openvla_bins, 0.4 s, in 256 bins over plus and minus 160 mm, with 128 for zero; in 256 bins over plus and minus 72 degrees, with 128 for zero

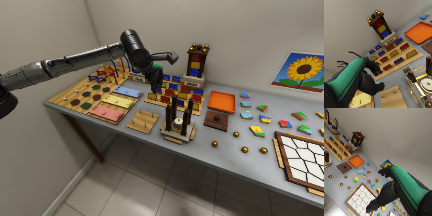R 411 -103 162, 3 73 68, 16 -68 72, 96, tips 15 -12 123, 21 106 124, 4 106 125, -13 107 122, -28 104 102. L -24 -84 537, 2 73 69, -30 66 -69, 26, tips 15 -26 124, 24 -68 125, 6 -68 126, -10 -40 66, -21 -39 60. Base. Head 9 33. Camera 463, -2 -73 -68

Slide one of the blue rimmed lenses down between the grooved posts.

128 128 128 128 128 128 255 128 128 128 128 128 128 128 128 128 128 128 128 128 128 128 128 128 128 128 128 128 71 128 128 128 128 128 128 128 128 128 128 128 128 128 128 128 173 103 121 128 128
